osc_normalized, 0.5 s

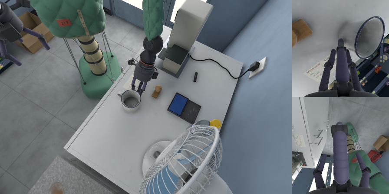R 522 -95 1114, 0 0 -100, 0 -100 0, 102. L 663 252 904, 37 -33 -87, 65 -57 50, 32. Camera 931 174 1524, -35 17 -92, 26 96 8

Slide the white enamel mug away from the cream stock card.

[0.000, 0.000, 0.000, 0.000, 0.000, 0.000, -1.00, 0.290, -0.253, -0.003, 0.000, 0.000, 0.000, 0.37]
